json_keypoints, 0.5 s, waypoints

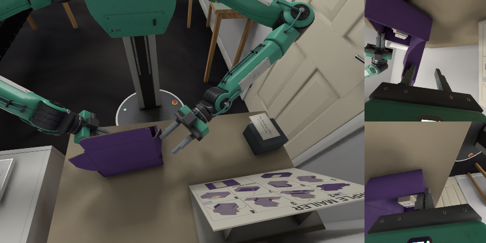R 504 -169 55, -1 59 -81, -100 -2 0, 3. L 631 44 159, 42 -84 -34, 89 45 -2, 52. Base. Camera 887 6 670, -53 16 -83, 22 98 4
{"right": {"points": [505.3, -239.0, 151.7, 515.0, -168.4, 54.5, 492.3, -168.9, 54.6]}, "left": {"points": [580.2, 144.4, 200.1, 662.8, 59.9, 158.8, 598.8, 27.2, 160.0]}, "base": [0.0, 0.0, 0.000]}

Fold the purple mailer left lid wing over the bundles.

{"right": {"points": [505.6, -237.0, 152.2, 513.3, -167.1, 54.5, 493.0, -167.8, 54.5]}, "left": {"points": [619.6, 113.5, 202.0, 668.5, 6.1, 160.0, 596.7, -2.7, 161.1]}, "base": [0.0, -0.1, 0.000]}
